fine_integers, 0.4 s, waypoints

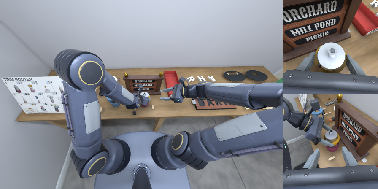R 374 -166 217, 33 71 -62, 91 -42 0, 60. L 430 -46 108, 60 -34 -72, -49 -87 0, 82. Base. Head -3 56. Camera 43 -5 728, 55 -3 -83, -6 -100 0
37404,-16620,21708,-20789,-13284,-10152,5964,43046,-4604,10804,26614,-6990,10677,8170,0,0,0,-561,9826

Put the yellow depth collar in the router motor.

37348,-16623,21715,-20795,-13293,-10152,5964,43049,-4574,6944,26599,-6985,10688,7197,1,6,0,-565,9821
